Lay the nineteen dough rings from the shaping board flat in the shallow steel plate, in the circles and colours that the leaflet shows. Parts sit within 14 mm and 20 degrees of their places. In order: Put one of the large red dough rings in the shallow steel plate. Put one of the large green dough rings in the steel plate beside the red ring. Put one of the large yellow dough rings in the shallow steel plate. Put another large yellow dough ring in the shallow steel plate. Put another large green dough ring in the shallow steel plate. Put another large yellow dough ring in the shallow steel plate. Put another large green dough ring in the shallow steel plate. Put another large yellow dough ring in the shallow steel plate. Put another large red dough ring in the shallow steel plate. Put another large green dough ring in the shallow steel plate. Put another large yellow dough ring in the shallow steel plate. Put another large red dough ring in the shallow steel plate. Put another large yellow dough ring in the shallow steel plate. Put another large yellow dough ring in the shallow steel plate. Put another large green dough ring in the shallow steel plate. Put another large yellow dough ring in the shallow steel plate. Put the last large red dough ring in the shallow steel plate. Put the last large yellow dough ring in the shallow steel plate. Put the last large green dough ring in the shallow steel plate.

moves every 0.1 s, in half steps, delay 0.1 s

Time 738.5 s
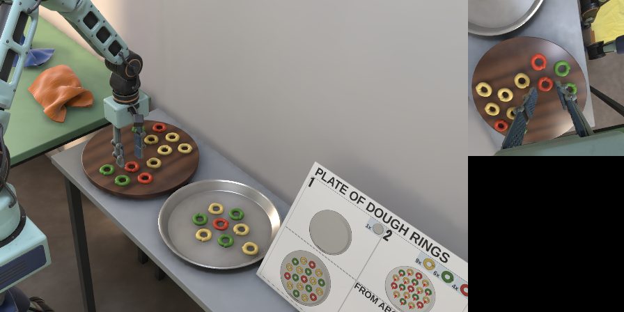C539 R446758562500600500428500431046e411619520

R502520500
R500518500
R500514500
R500506500
hold
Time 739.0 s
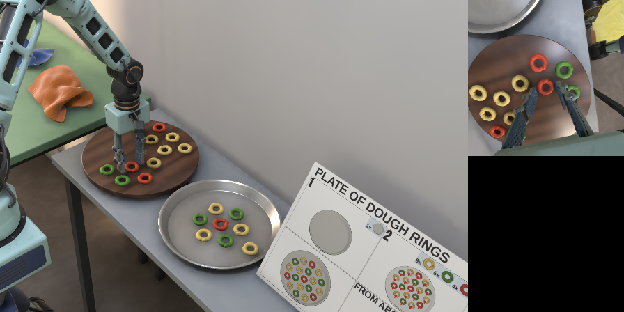C539 R446763562500600500428500431046e413622523

R500500500500500500485
hold
hold
hold
R500498500
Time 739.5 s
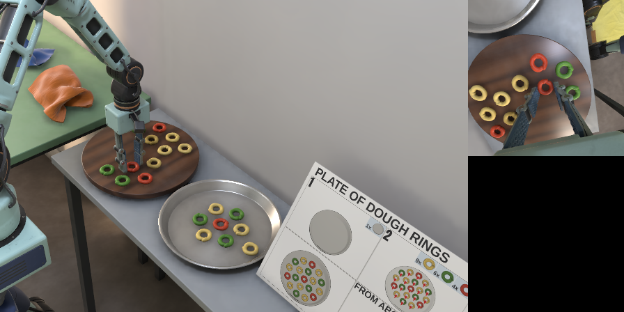C539 R446763562500600500428500431036e413622523

R500490500
R502478496
R512466486500502500500
R528460470
R548468450500504502500
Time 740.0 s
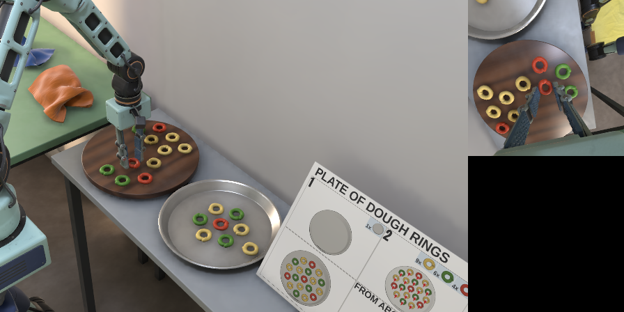C539 R448757560500600500427500432033e412619520

R566482432500506502500
R572494424500506500500
R574500422500504500500
R574502422500504500500
R574500422498504500500
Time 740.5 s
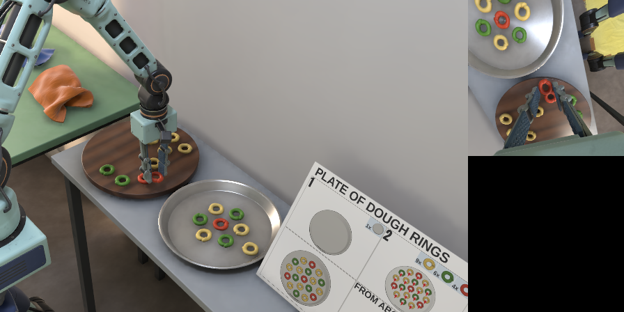C539 R467754541500600501424500435033e423614511

R572500424498506500500
R572500424
R574500422500504498500
R574500424500506498500
R574500424500506500500
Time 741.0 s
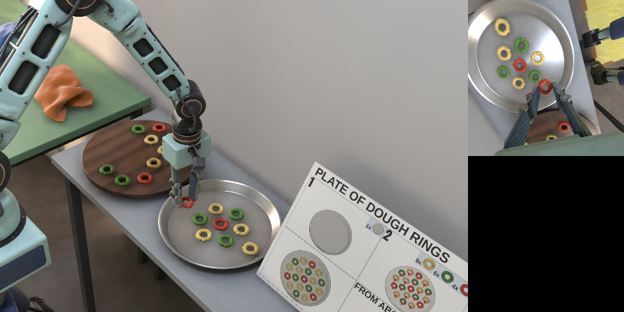C539 R490754518500600500421500439033e439615500

R574502424498504500500
R574504422498504498500
R570510426500506498500
R562520436500506500500
R550530448500504500500
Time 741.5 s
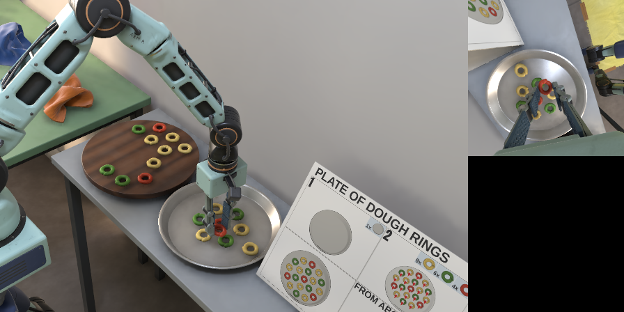C539 R510756498500600500418500443033e452620492

R530532470500504498500
R514528486500504498500
R504518496
hold
hold
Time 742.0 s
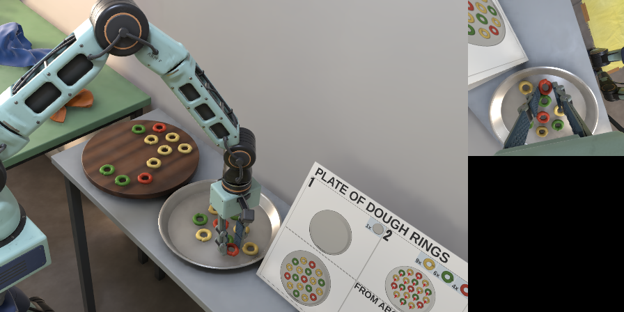C539 R514762494500600500417500445033e458625490

hold
R500514500
R500526500
R500528500
R500520500
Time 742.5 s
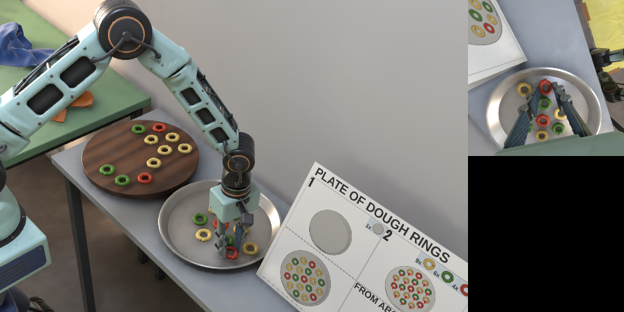C539 R514767494500600500417500445033e460628491

R500512500
R502506500500500500510
hold
hold
R500500500
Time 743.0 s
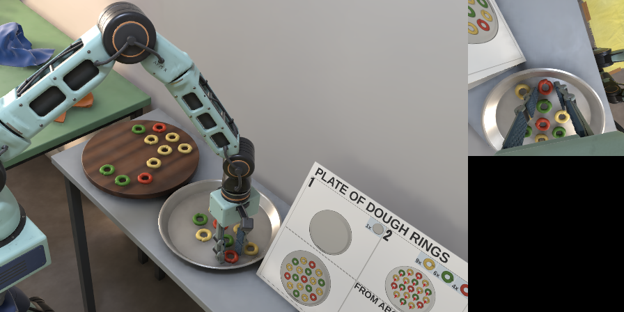C539 R514768494500600500417500445043e461629491

R500498500
R500490500
R498476500
R494458506
R484444514500500500504e468460494
R460446532
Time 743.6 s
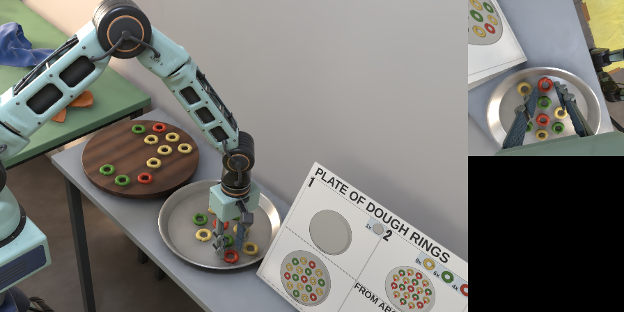C539 R514763494500600500417500445043e458625491

R436456550
R424476560
R420492564
R418500564
R420500566
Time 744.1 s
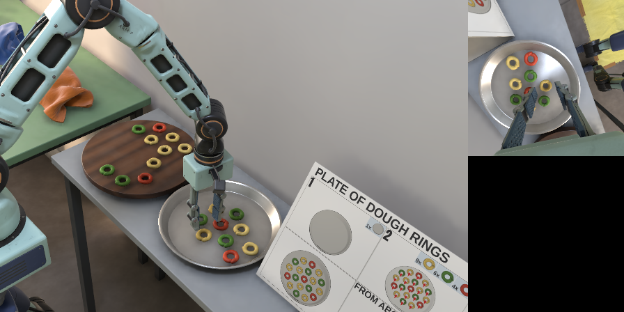C539 R494754509501600500417501445047e441614497

R418500566
R420500566
R420500564
R418500564
R420500566
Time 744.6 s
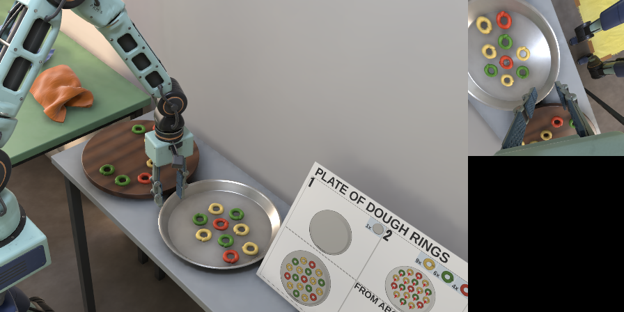C539 R474754525500600500417500445047e429611503

R418500566
R418500566
R418500566
R420502564
R420504564
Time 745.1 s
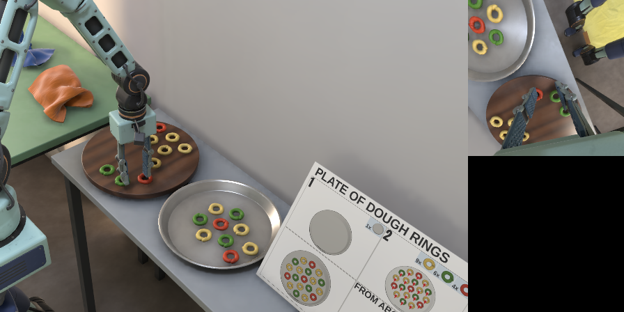C539 R448754545500600500417500445047e411611512

R428508558
R440510550
R458514534
R476518520
R490512510
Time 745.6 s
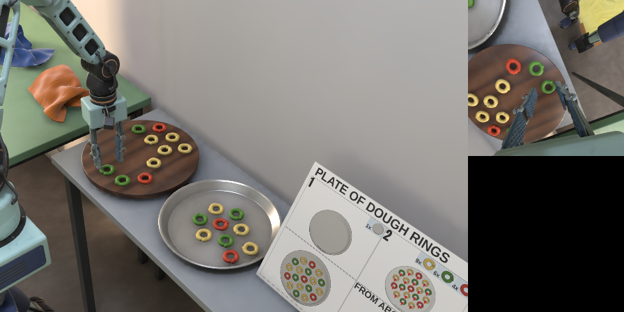C539 R433756557500600499417500445047e402614517

R496504502
hold
hold
hold
hold
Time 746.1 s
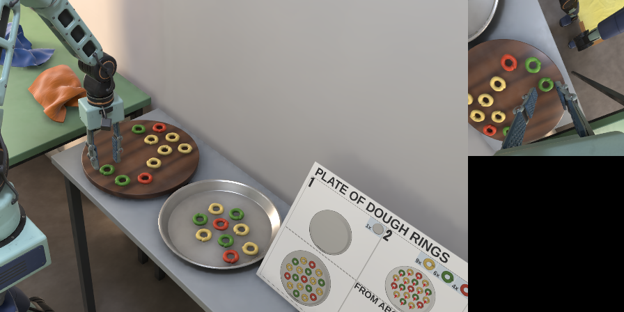C539 R431758558500600500417500445047e402615518

R500510498
R500520498
R500524498
R500518500
R500512500
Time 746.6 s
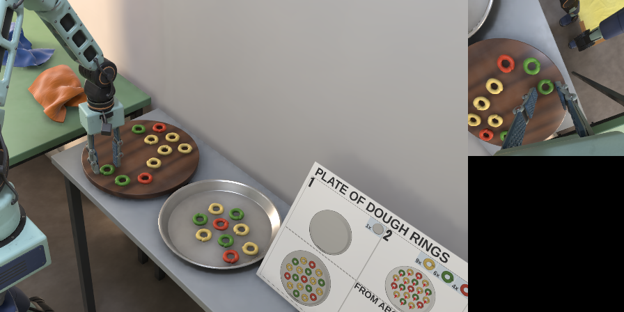C539 R431762558500600500417500445047e403617520

R500506502
hold
hold
R500500498500500500484
hold
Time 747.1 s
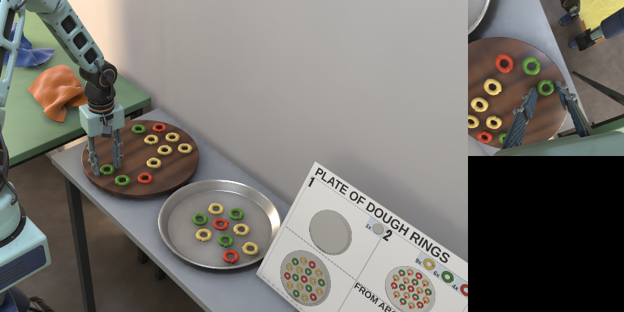C539 R431763558500600500417500445046e404618521

R500500500
hold
hold
R500490500
R502478498
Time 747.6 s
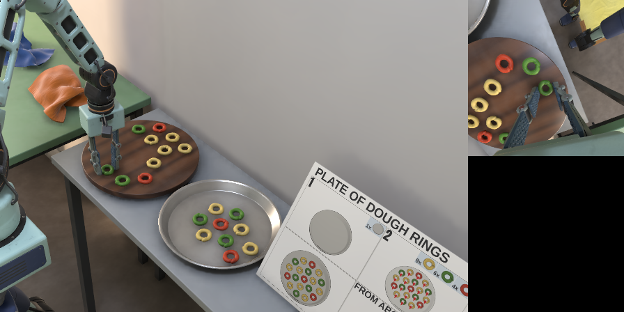C539 R431762558500600500417500445035e403617521

R516464492500498500500
R536460482500494500500
R562470472500492500500
R580484464500492500500
R588494458500490500500
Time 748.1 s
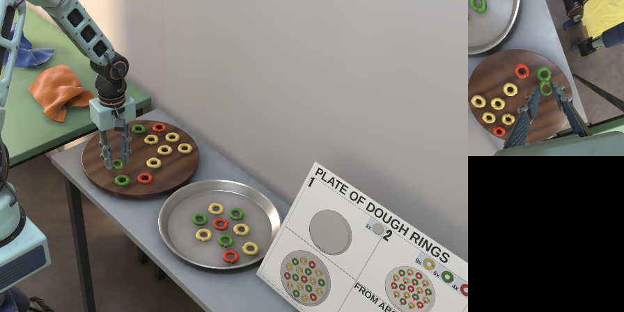C539 R444754552500600500420500440033e409612514

R588498456500490500500
R588500458500490500500
R588500458498490500500
R590500458498490498500
R590500458500490498500
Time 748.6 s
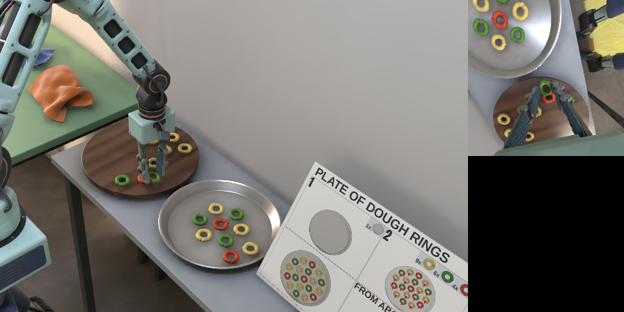C539 R469754541500600500426500433033e425614510

R588500458500490500500
R588502458500490500500
R588500458500490498500
R588500458500490498500
R588500458500490498500
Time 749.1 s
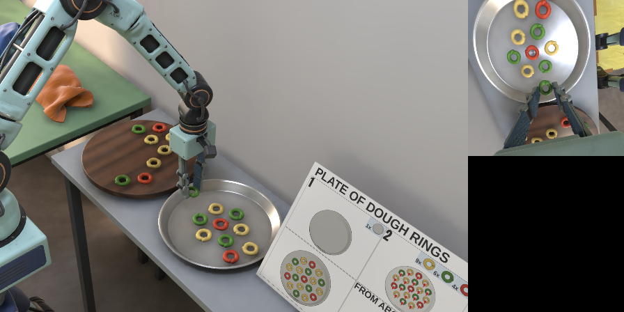C539 R493754529500600500433500426033e440619504

R588500458500490500500
R590500458500490500500
R588502458500490498500
R588504458500490498500
R586508460500490500500
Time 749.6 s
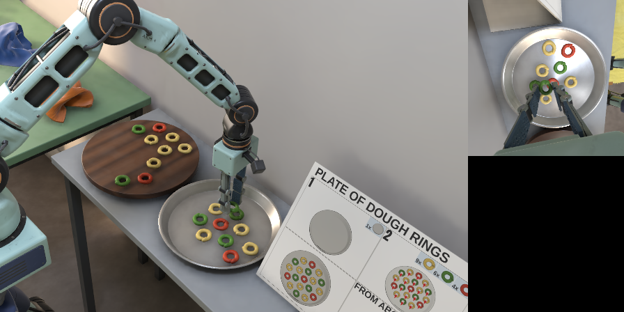C539 R518754518500600500441500420033e455627498

R578520464500490500500
R564530470500490498500
R540532482500492498500
R518530492500494498500
R506518498
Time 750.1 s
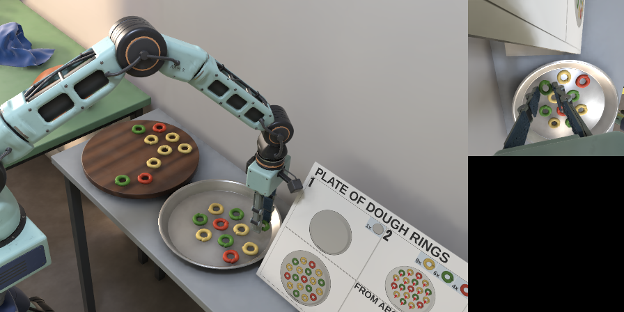C539 R533761511499600500447500415033e465638494

hold
hold
hold
R500514502
R498528502
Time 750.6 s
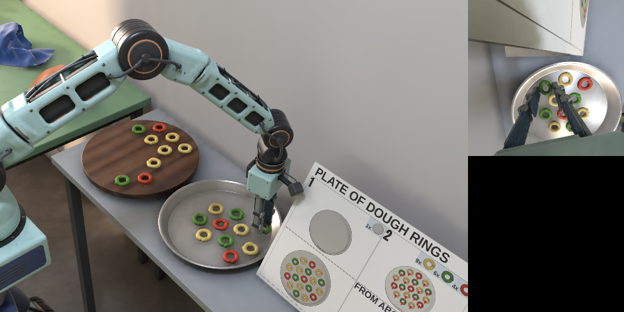C539 R533762511500600500448500415033e465639494

R498530502
R500522500
R500512500
R500508500500500500509
hold
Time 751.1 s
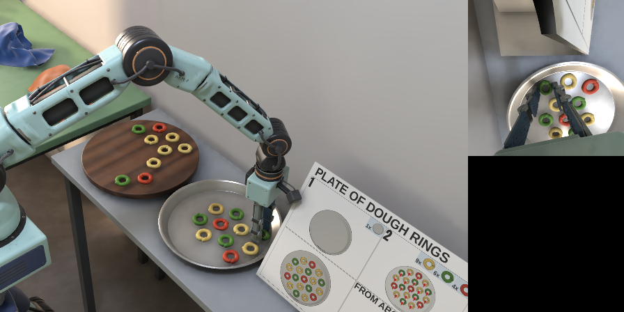C539 R533768512500600500448500415033e467643495

hold
hold
R500498498
R500488498
R498476500
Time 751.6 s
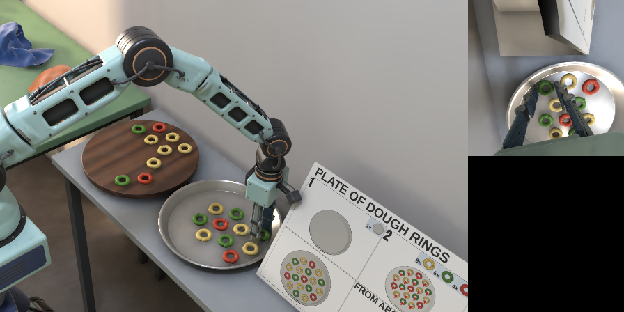C539 R533768512500600500448500415042e467643495

R494458508500498500500
R488444518500496500504
R472444540500494500500
R454456564500494500500
R442476580500494502500
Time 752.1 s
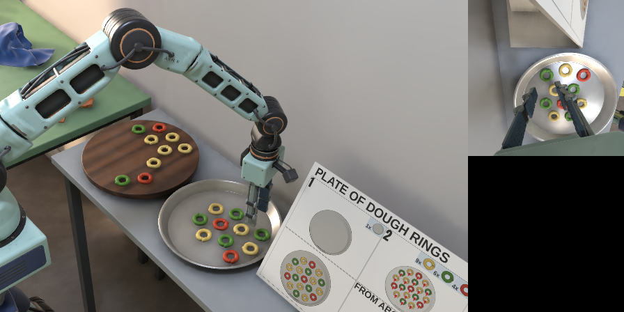C539 R527755520501600500451501413046e459632497

R440492586500494502500
R440500586500494500500
R440500584500492500500
R440500584500492500500
R440500584500494500500
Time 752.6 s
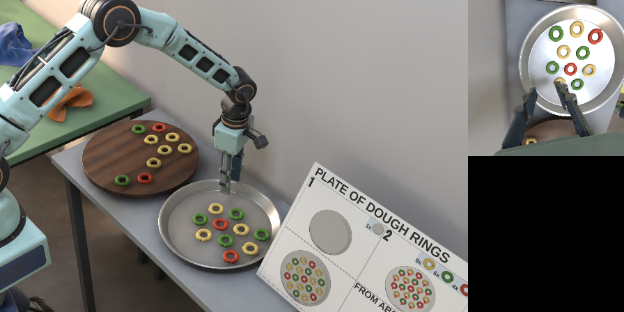C539 R511754541500600500456500410046e451630506

R438500584500494500500
R438500584500494500500
R440500584500492500500
R440500586500492500500
R440500584502494502500
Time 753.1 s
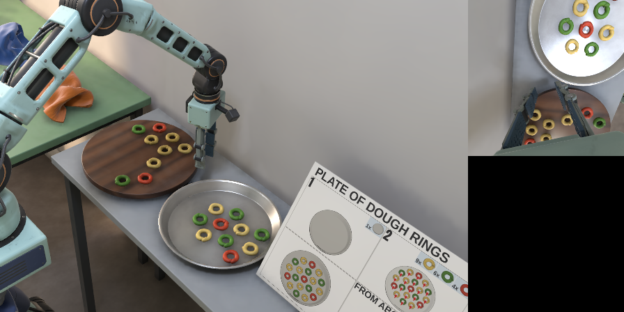C539 R494754564501600500462500407046e440631517

R440500584502494502500
R440502584500494500500
R440504586500492500500
R446508576502492500500
R456510562502494500500
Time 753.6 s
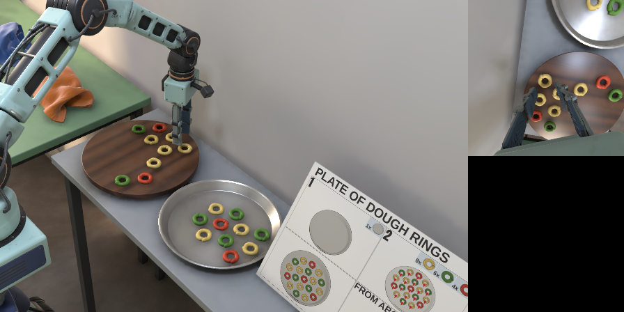C539 R476755589500600500469500405046e430639528

R468514544500494500500
R480518528
R492512512502498500500
hold
hold
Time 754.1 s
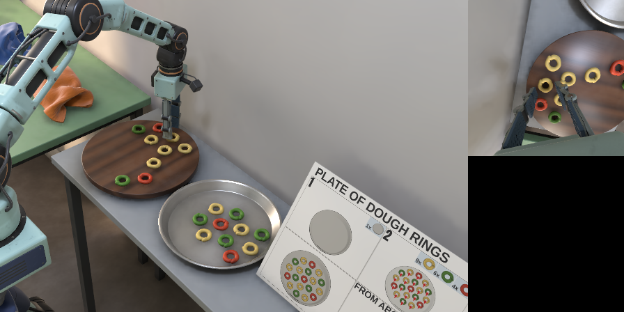C539 R470758595500600500472500404046e428644532

hold
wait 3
R502500498
hold
hold
hold
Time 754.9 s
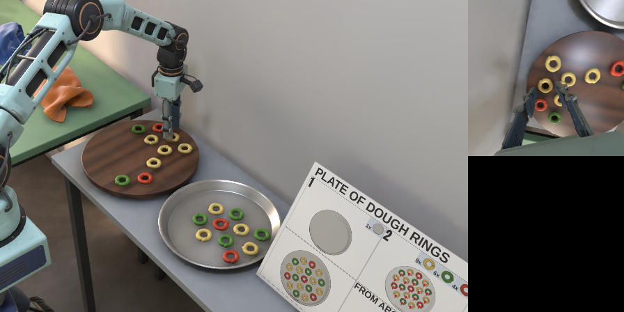C539 R471757595500600501472501404046e428644531

R500510502
R498520502
R498524502
R500520500
R500514500
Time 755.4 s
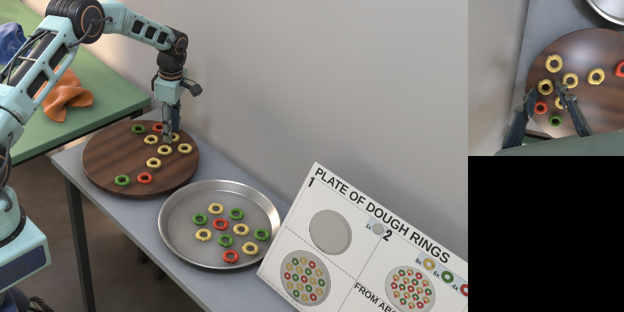C539 R470762595500600500472500404046e429647532

R500506500
R500502500
R500500500500500500485
hold
hold
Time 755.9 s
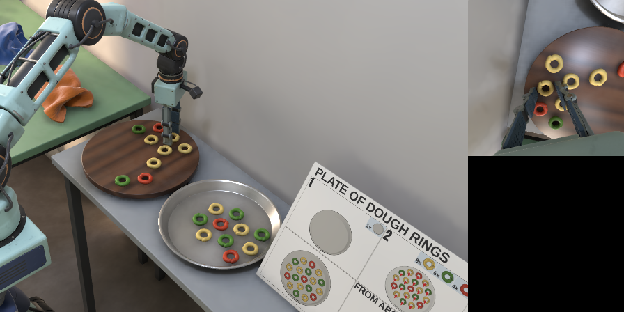C539 R470763595500600500472500404038e429647533

hold
hold
R500490500
R502478498
R512464486500498500496
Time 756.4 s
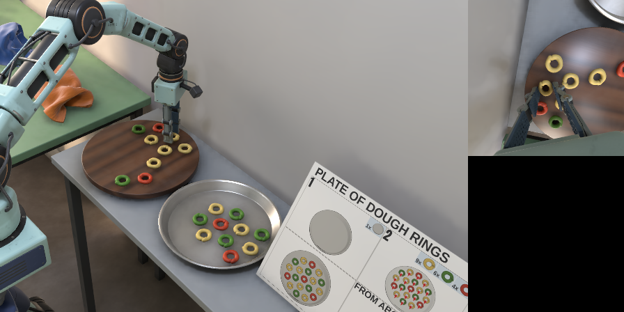C539 R471761595500600501472501404034e429646532

R526460468500496500500
R546470446498494502500
R560484428498494502500
R568494422500494500500
R568498420500492500500
